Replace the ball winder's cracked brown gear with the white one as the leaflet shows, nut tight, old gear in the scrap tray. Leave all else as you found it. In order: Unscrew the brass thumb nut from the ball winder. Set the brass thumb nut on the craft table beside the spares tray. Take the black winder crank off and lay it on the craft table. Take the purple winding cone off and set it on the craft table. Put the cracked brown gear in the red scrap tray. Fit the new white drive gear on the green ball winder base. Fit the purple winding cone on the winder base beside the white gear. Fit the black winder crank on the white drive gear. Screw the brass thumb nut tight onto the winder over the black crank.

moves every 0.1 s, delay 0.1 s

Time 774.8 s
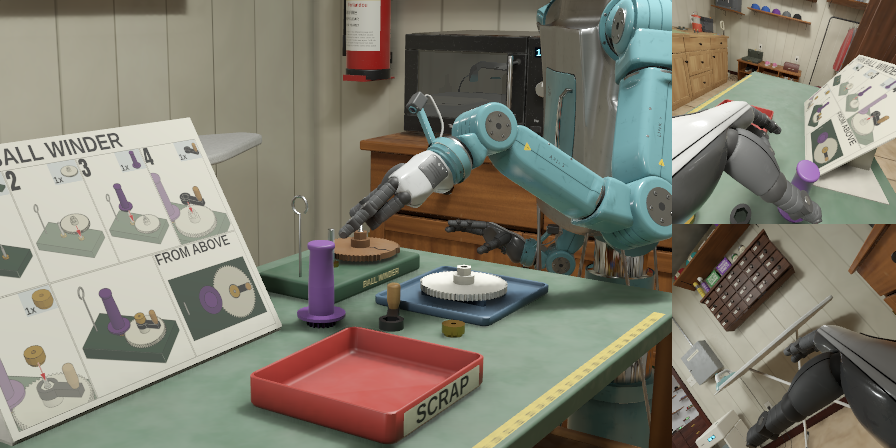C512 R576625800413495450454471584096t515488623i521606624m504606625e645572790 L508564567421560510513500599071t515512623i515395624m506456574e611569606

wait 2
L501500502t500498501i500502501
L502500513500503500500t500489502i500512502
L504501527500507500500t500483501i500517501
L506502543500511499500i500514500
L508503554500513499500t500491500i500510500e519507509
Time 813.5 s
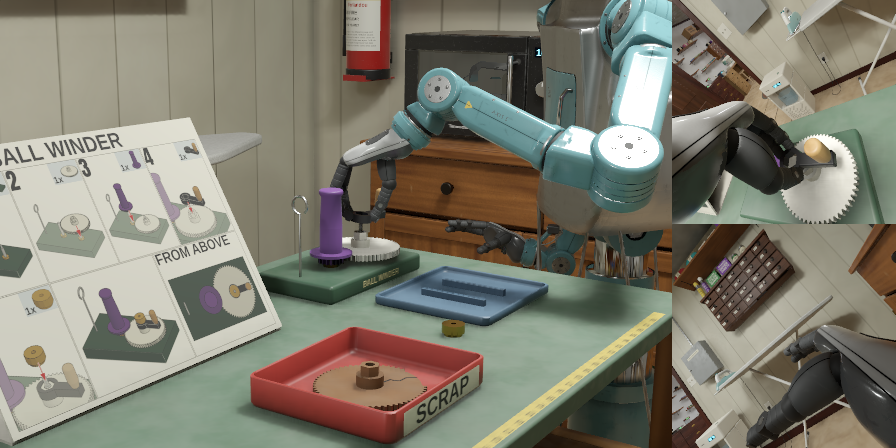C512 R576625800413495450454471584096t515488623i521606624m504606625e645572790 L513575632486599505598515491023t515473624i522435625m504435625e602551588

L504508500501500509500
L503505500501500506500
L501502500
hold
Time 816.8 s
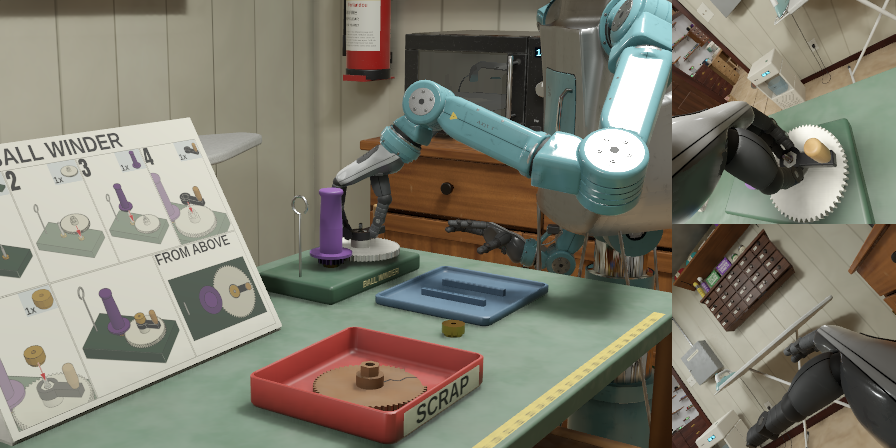C512 R576625800413495450454471584096t515488623i521606624m504606625e645572790 L512581632500600503600500491023t515473624i522435625m504435625e596552592

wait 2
Lt503482495i498512496m500505498
Lt501495499i499504499m500502499
Lt500501500i500499500m500499500
Lt500501500i501499500m500499500
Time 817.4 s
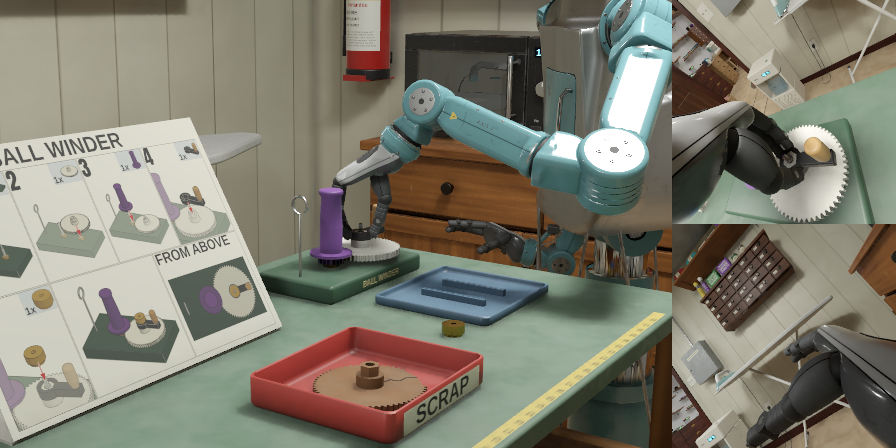C512 R576625800413495450454471584096t515488623i521606624m504606625e645572790 L512581632500600503600500491026t515475624i521434625m504434625e596552592

Lt500501500i501498500m500498500
Lt500502500i500498500m500498500
Lt500506500i500494500m500493500
Lt500509500i499491500m500490500
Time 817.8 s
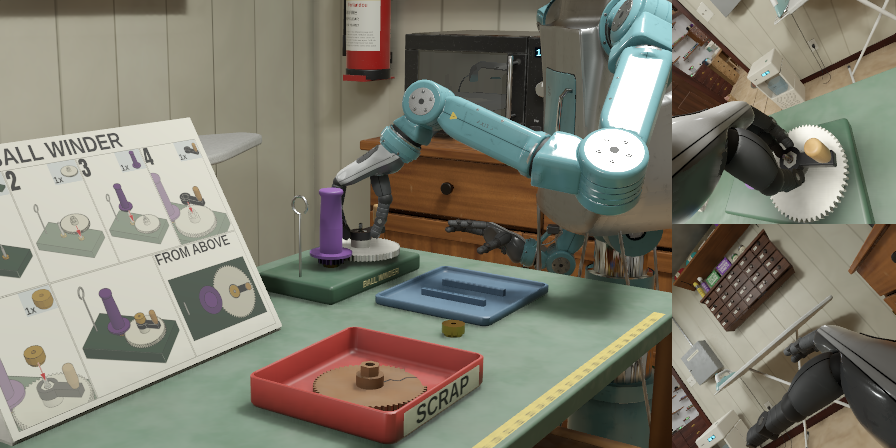C512 R576625800413495450454471584096t515488623i521606624m504606625e645572790 L512581632501600503600500491032t515477624i522430625m504431625e596552592

Lt500507500m500492500
hold
Lt500501500
hold
L500498500
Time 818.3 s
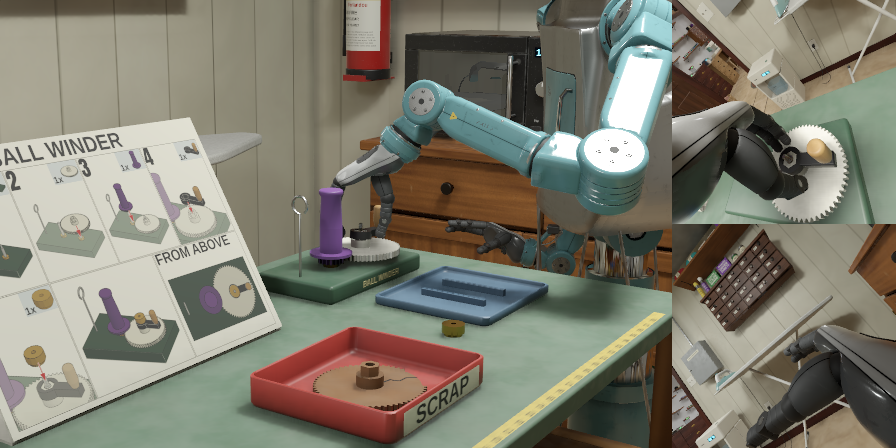C512 R576625800413495450454471584096t515488623i521606624m504606625e645572790 L512581632501600503600500491046t515484624i521423625m504423625e596552592

L500489500500500499500
L503480499500499499500
L513475499500496499500
L525477497500491500500
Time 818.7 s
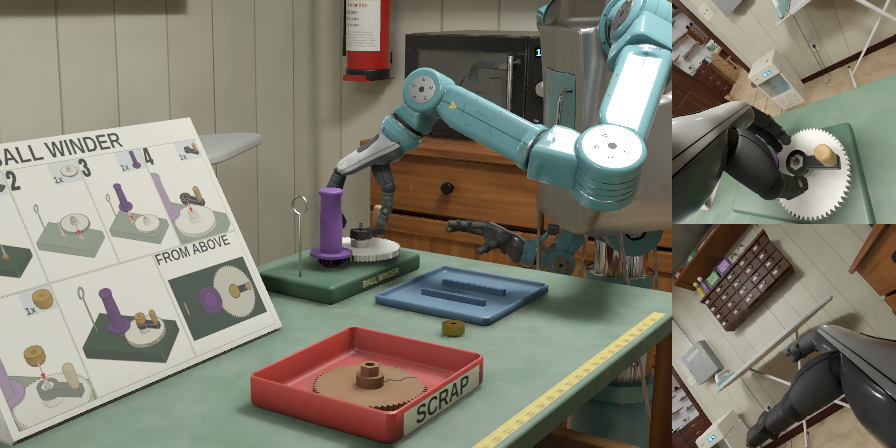C512 R576625800413495450454471584096t515488623i521606624m504606625e645572790 L514574632501600503600499493046t515484624i521423625m504423625e595550590

L538488487499484500500
L544501473499478500500
L539507459499477499500
L530508449500477499500
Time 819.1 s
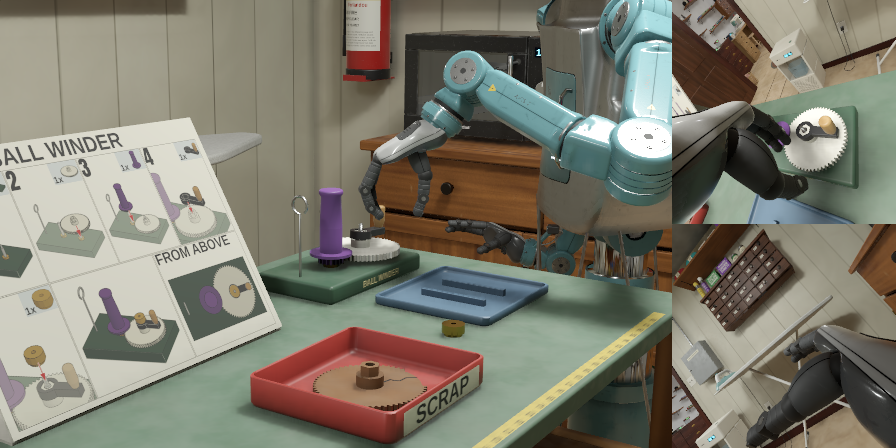C512 R576625800413495450454471584096t515488623i521606624m504606625e645572790 L530572621500600502598499520046t515484624i521423625m504423625e609545582

L525508444499477499500
L525508443499478499500e540478487
L525507443499478500500e538488495
L524507443499478500500e534500503
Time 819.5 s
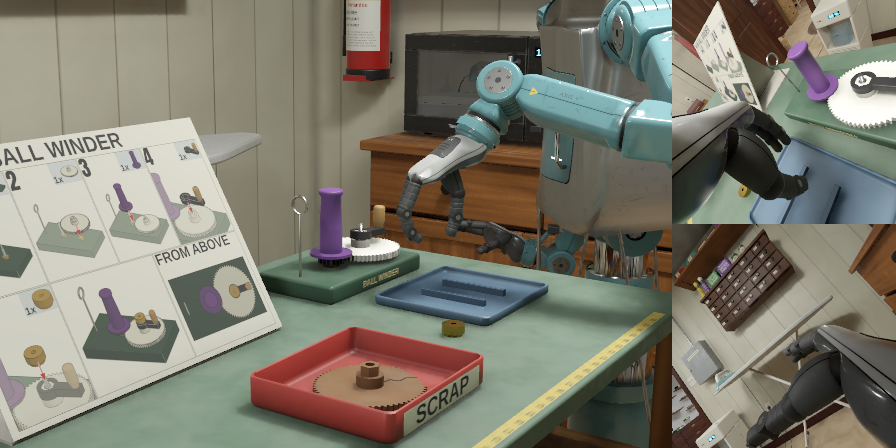C512 R576625800413495450454471584096t515488623i521606624m504606625e645572790 L539575598500600502587499550046t515484624i521423625m504423625e626537576

L525508443499478499500
L524508442498478499500
L518510442498477499500
L509513445499477499500
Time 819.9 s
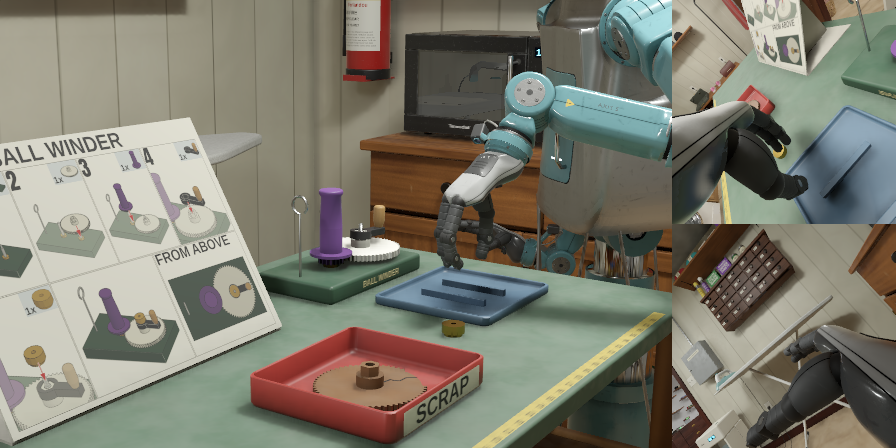C512 R576625800413495450454471584096t515488623i521606624m504606625e645572790 L548579574500600501566500575046t515484624i521423625m504423625e636541580

L497515454499480499500e487499497
L488515464499484499500
L486512475499488499500
L489509483499492500500
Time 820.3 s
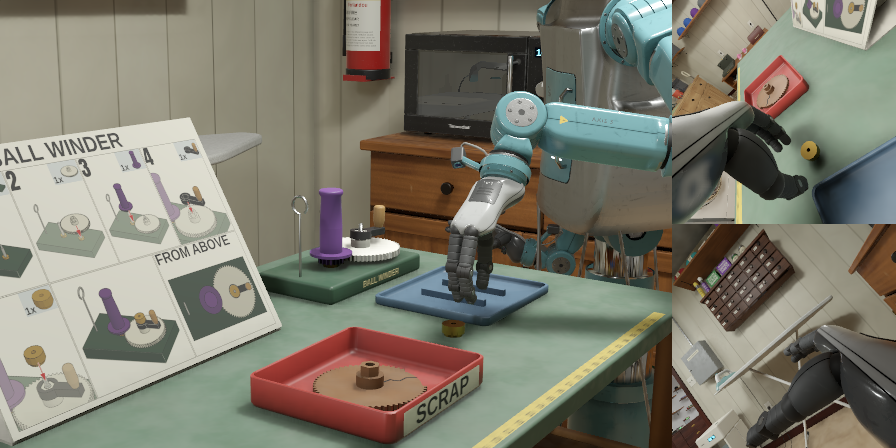C512 R576625800413495450454471584096t515488623i521606624m504606625e645572790 L544584558501600501547499588046t515484624i521423625m504423625e629540578

L494505491
hold
hold
L499501501t500499500i500501500
L495506504
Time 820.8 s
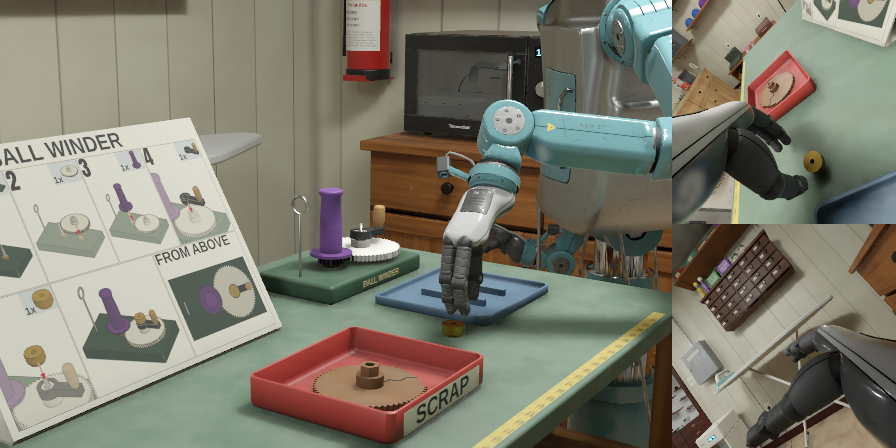C512 R576625800413495450454471584096t515488623i521606624m504606625e645572790 L543585556501600500544500590046t515484624i521423625m504423625e627540578

L491512506t501492499i500505499m500502499
L492516505500499501500t500498500i500502500m500502500
L495517503t500496500i500503500
L498516501t501488498i500508499m500505500
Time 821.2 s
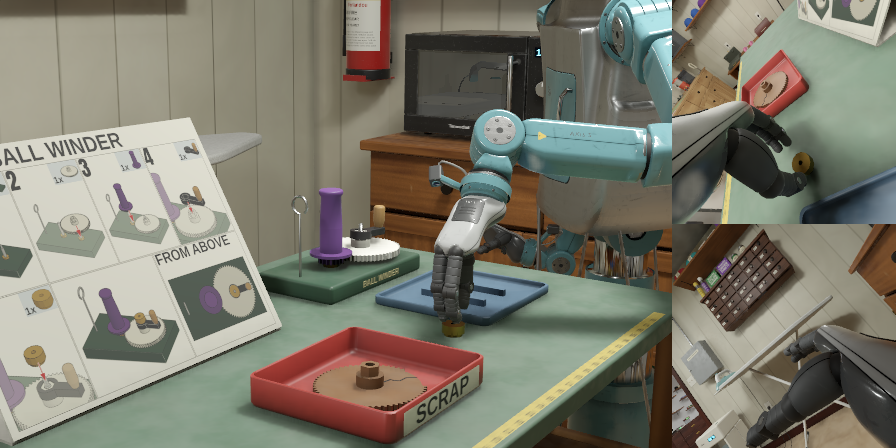C512 R576625800413495450454471584096t515488623i521606624m504606625e645572790 L540591558500600500543500590040t515480624i521426625m504424625e624544580

L499512501t500501500i500500501m500500501
L500507500t500492499i500505499m500504499
Lt499506501i500497500m500501500
Li500498500m500501500
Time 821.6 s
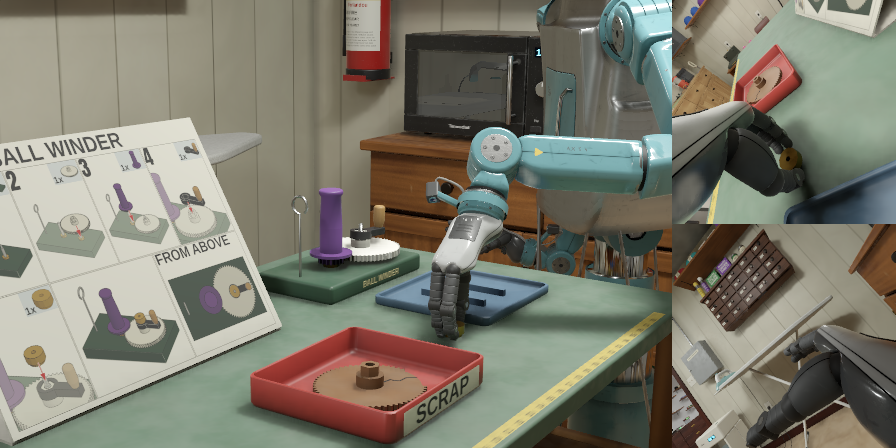C512 R576625800413495450454471584096t515488623i521606624m504606625e645572790 L539595558500600500543500590030t516474623i521431625m504427625e624545581

hold
Lt500502500
Lt500494500i500505500m500505500
Lt500488500i500511500m500511500
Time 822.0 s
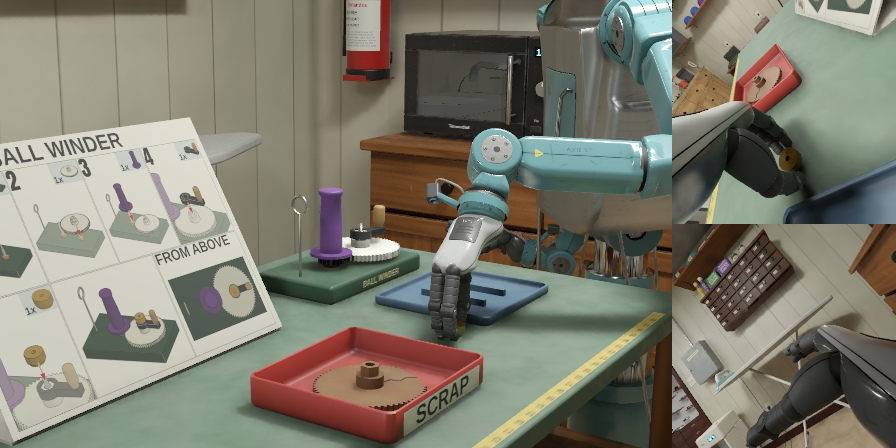C512 R576625800413495450454471584096t515488623i521606624m504606625e645572790 L539595558500600500543500590034t515478624i521429625m504428625e624545581

Lt500491500i500509500m500508500
Lt500497499i500502499m500501499
Lt501493498i500504498m500499499
Lt502488496i499506497m500501498
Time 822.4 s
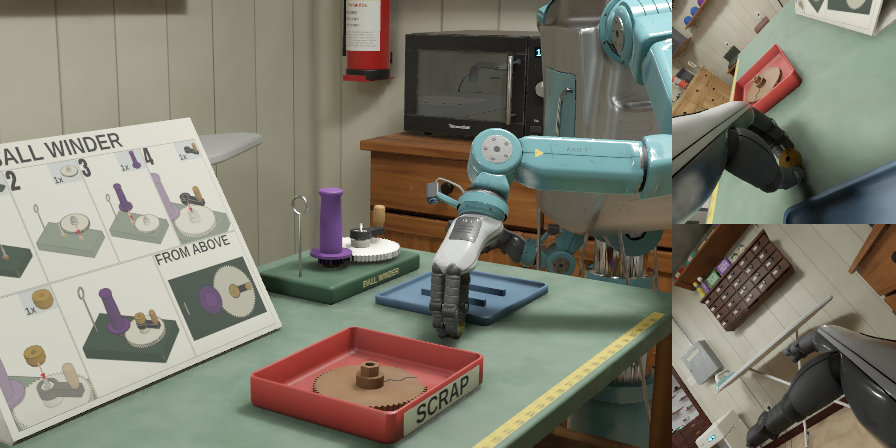C512 R576625800413495450454471584096t515488623i521606624m504606625e645572790 L539595558500600500543500590023t515472624i521433625m504434625e624545581

L500493502500501500500t501490497m500502499
L500480504500502500500t501489497i499509498m500504499
L501473517500507500500
L504477539500515500500e511488494
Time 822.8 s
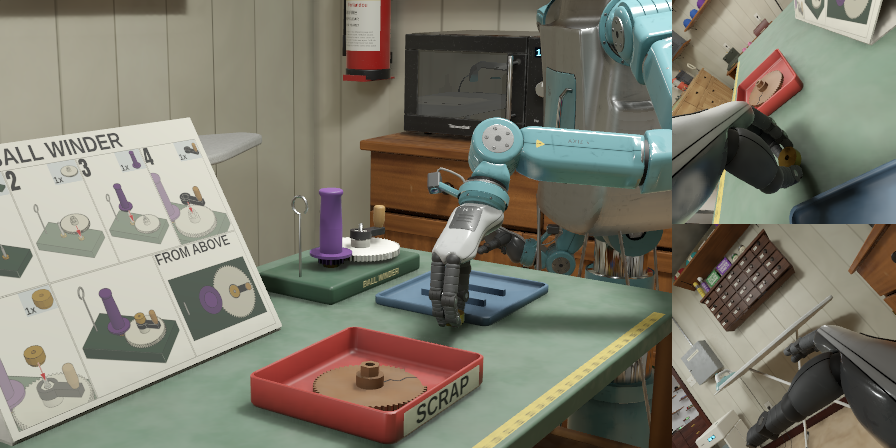C512 R576625800413495450454471584096t515488623i521606624m504606625e645572790 L540588561499600500547500588022t515471624i521433625m504435625e625543579

L504484557500521499500e512491496
L502487565500524499500e506495498
L496488566500525500500e497497498
L488489565501526500500
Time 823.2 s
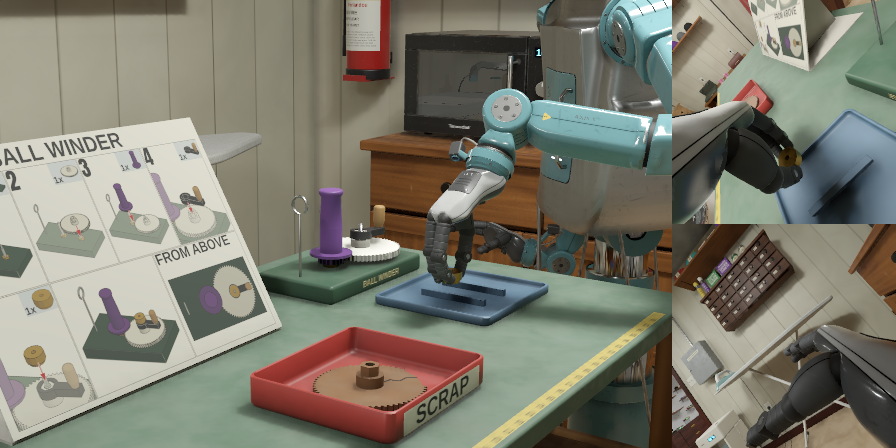C512 R576625800413495450454471584096t515488623i521606624m504606625e645572790 L541582586500600499573501568022t515471624i521434625m504435625e628540578

L480489564501526500500
L475489563501525500500
L469488559501525500500
L461488553501526500500
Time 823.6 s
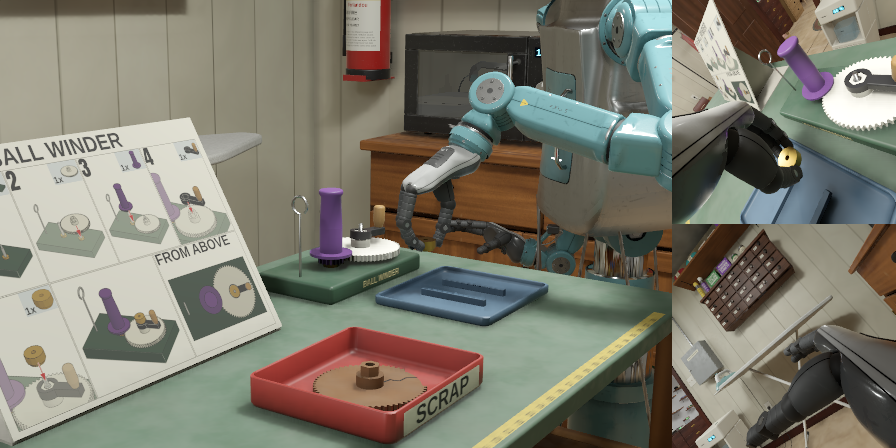C512 R576625800413495450454471584096t515488623i521606624m504606625e645572790 L532578612500600499592500538022t515471624i521434625m504435625e614545581

L458489546501524500500
L459490538500521500500
L466492529500517500500
L474494521501513501500
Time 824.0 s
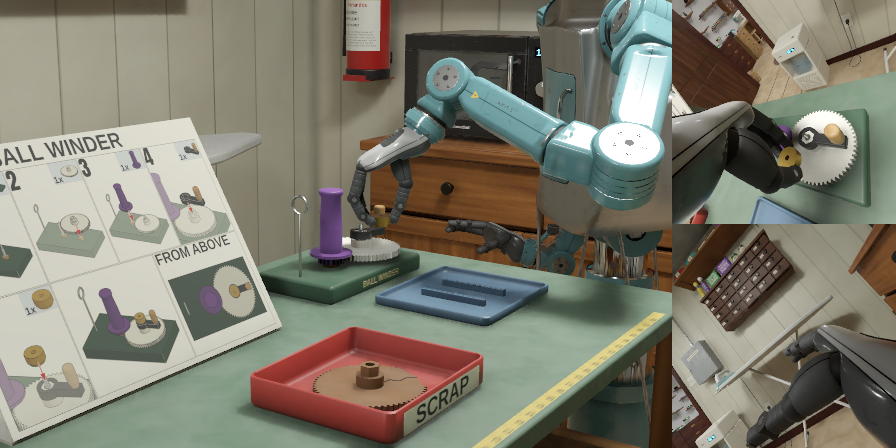C512 R576625800413495450454471584096t515488623i521606624m504606625e645572790 L516574629501600499600499509022t515471624i521434625m504435625e596550590

L484496513501508501500
L492498506
hold
L500500500
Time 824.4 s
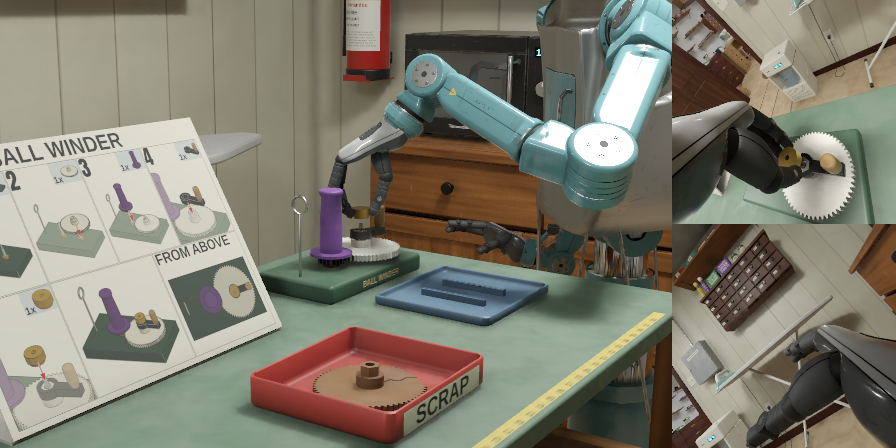C512 R576625800413495450454471584096t515488623i521606624m504606625e645572790 L512573632500600500600500502022t515471624i521434625m504435625e592550592

hold
hold
L501502501
L501504501
L501505501
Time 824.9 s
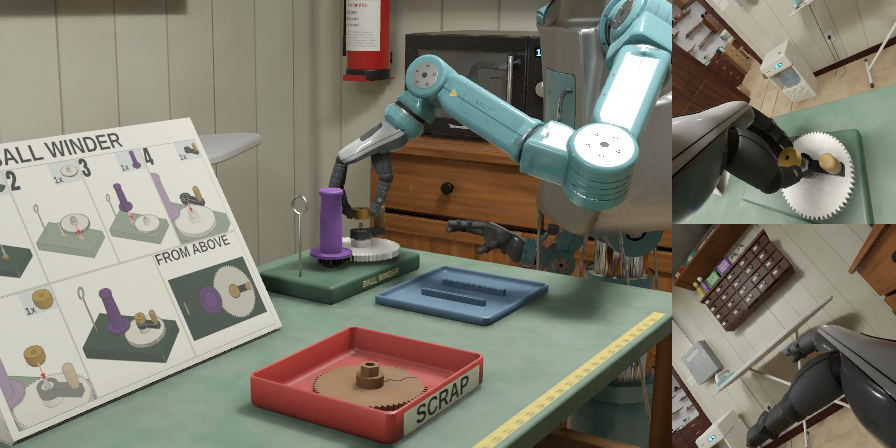C512 R576625800413495450454471584096t515488623i521606624m504606625e645572790 L513574632500600500600500502022t515471624i521434625m504435625e592550592

L500505500
L500505500
L500505500
L500506500
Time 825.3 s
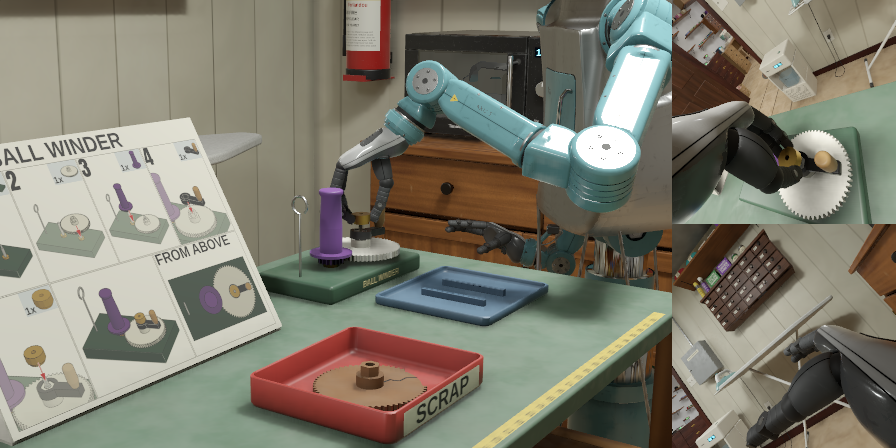C512 R576625800413495450454471584096t515488623i521606624m504606625e645572790 L512576632500600500600500502022t515471624i521433625m504435625e593551592

L500506500
hold
L501501501t500490498
Lt500492498i500508498m500502499
Lt500491498i500509498m500503499
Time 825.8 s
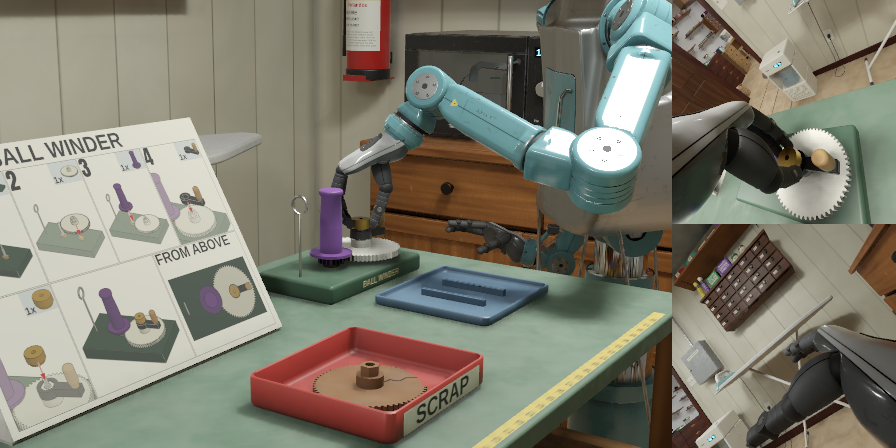C512 R576625800413495450454471584096t515488623i521606624m504606625e645572790 L512577632500600500600500502022t514471624i521433625m504435625e594551592

L501501500t501490498
L501501500500509500500t501489497i500510497
L500501499500524500500m501504499
L500501498500534499500
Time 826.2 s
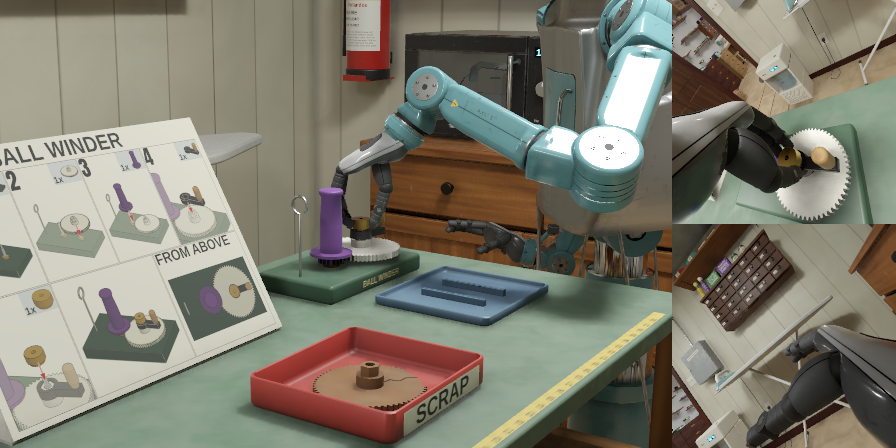C512 R576625800413495450454471584096t515488623i521606624m504606625e645572790 L512577632500600500599500487021t514471624i521434625m504435625e595550590

L500501498500538500500
L500500499500531500500
L500500499500516500500
hold
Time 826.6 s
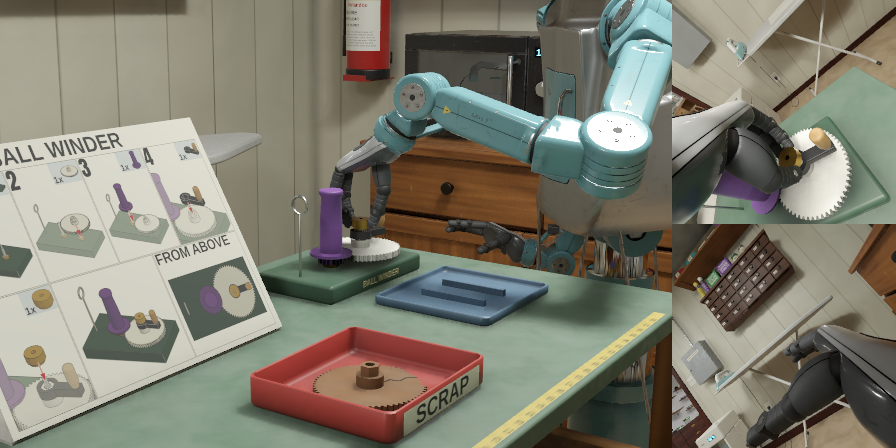C512 R576625800413495450454471584096t515488623i521606624m504606625e645572790 L512577632500600500586500449021t515471624i522434625m504435625e595545587

hold
Lt501491498i499507498m500502499
Lt500497500i500502500m500501500
Lt500501500i500499500m500499500
Lt500501500i500499500m500499500
Lt500502500i500499500m500498500
Lt500502500i500498500m500498500
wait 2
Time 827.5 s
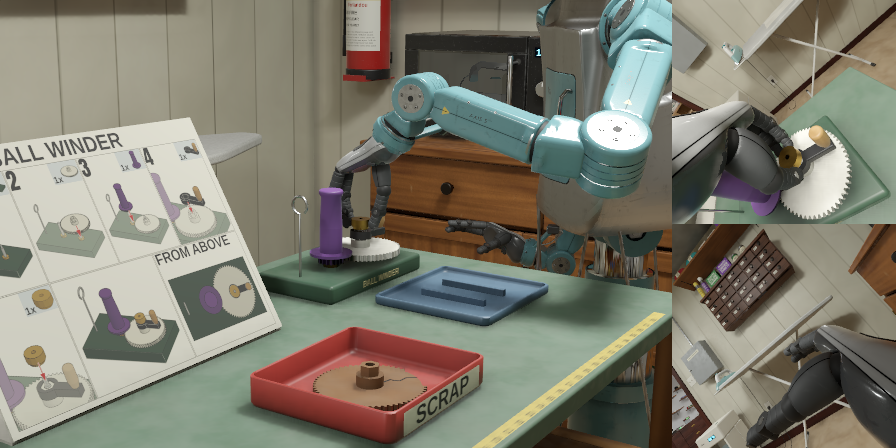C512 R576625800413495450454471584096t515488623i521606624m504606625e645572790 L512577632500600500586500449028t515474624i522430625m504432625e595545587

L499500500t500502500m500499500
L490500497m500499500
L480500496m500498500
L476500501i499500500
L478500509t501498500
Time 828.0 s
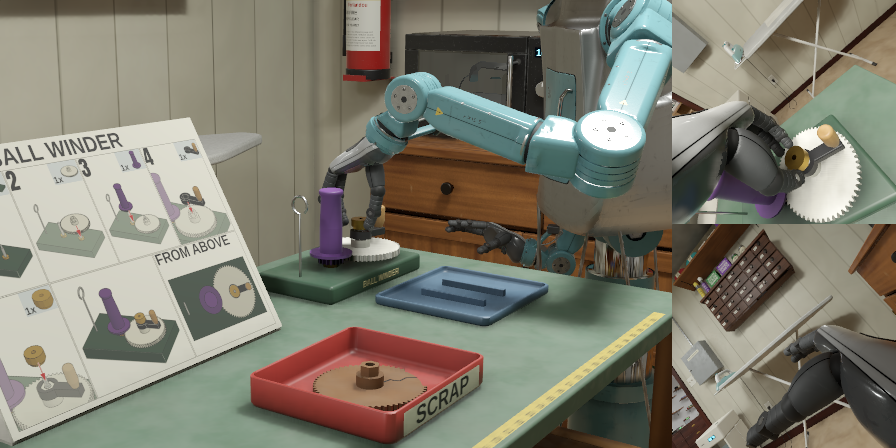C512 R576625800413495450454471584096t515488623i521606624m504606625e645572790 L507577631500600500586500449033t514478624i522430625m504430625e590545590

L485500517
L495500522t503496500
L507500520t505495500
L517501515t508497500
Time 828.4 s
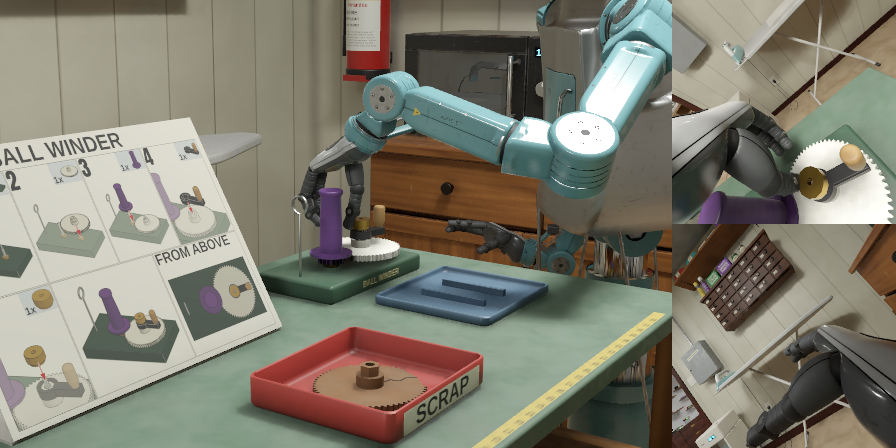C512 R575625800413495450454471584096t515488623i521606624m504606625e645572790 L502577637500600500586500449029t510474624i521430625m504430625e585547594

L523501504t508502501
L523502493t506507501
L515502483t503510502
L506502478t498511501
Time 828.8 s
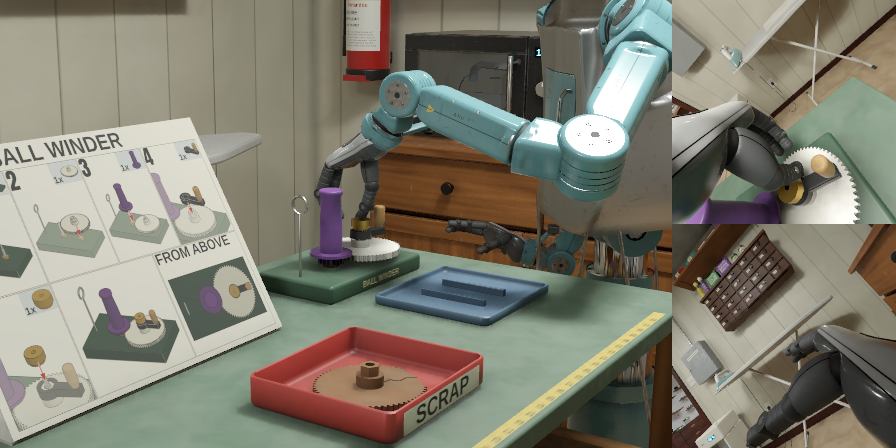C512 R576625800413495450454471584096t515488623i521606624m504606625e645572790 L510577638500600500586500449025t521469623i521430625m504430625e592546590

L494501480t496509501
L484501486t493506500
L479500498t493501500
L480500508t495497500
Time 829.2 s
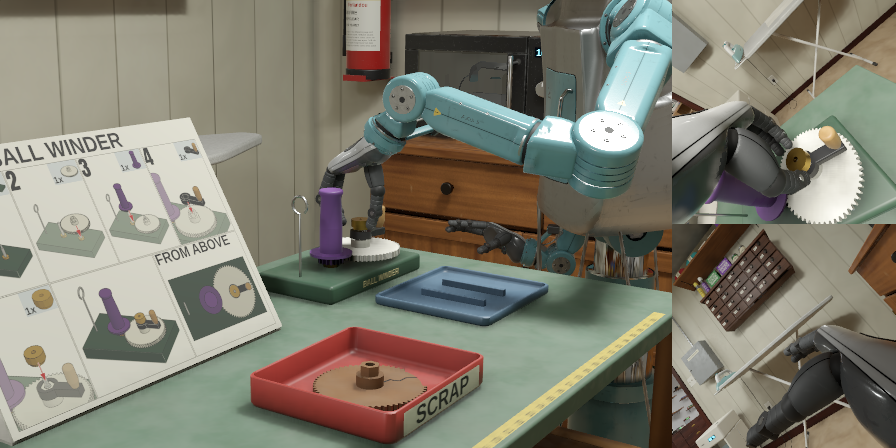C512 R576625800413495450454471584096t515488623i521606624m504606625e645572790 L507578631500600500586500449039t517484625i521430625m504430625e589545590

L487500517t497495500
L495500521t500492500
L507500520t504491500
L517500516t509493500
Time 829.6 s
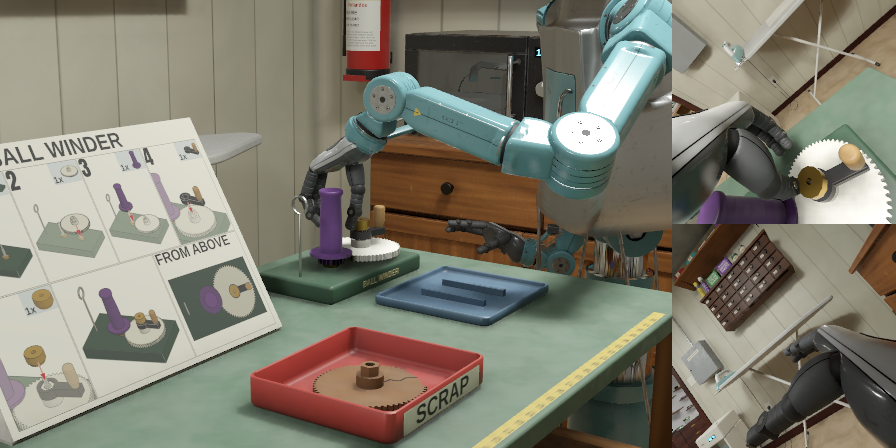C512 R575625800413495450454471584096t515488623i521606624m504606625e645572790 L502577636500600500586500449033t506478624i521430625m504430625e585547594

L523501505t511498500
L524503493t510505501
L516503482t505509502
L507503477t500512503
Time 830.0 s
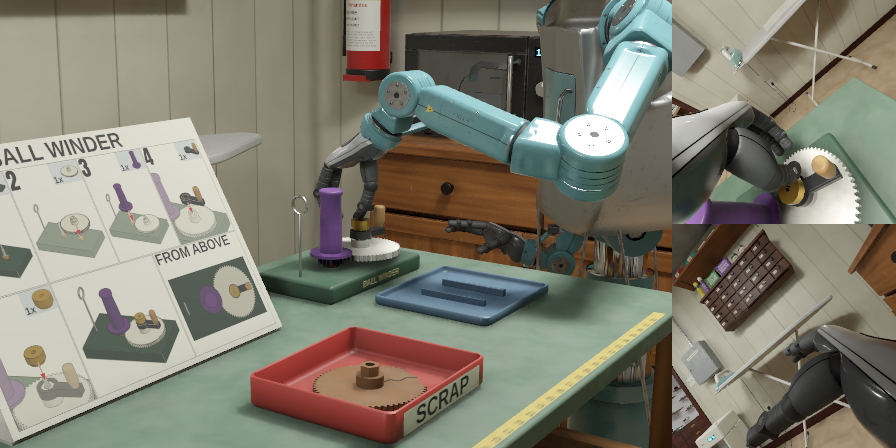C512 R576625800413495450454471584096t515488623i521606624m504606625e645572790 L510577638500600500586500448022t521467622i521430625m504430625e592546590

L494502480t496512502
L484501485500500500500t492508501
L479500497t491502500
L479500508t493497499
